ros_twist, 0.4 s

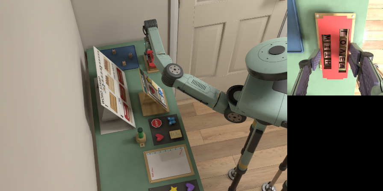R 816 -270 863, 0 -1 -100, -81 -59 1, 58. Base. Camera 172 1032 2316, 30 -54 -79, -90 -43 -5

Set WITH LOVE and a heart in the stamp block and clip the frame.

twist: {linear: {x: 0.000, y: 0.000, z: -0.027}, angular: {x: 0.00, y: 0.00, z: 0.00}}
gripper: {position: 0.049}
cmd_vel: {linear: {x: 0.000, y: 0.000}, angular: {z: 0.000}}
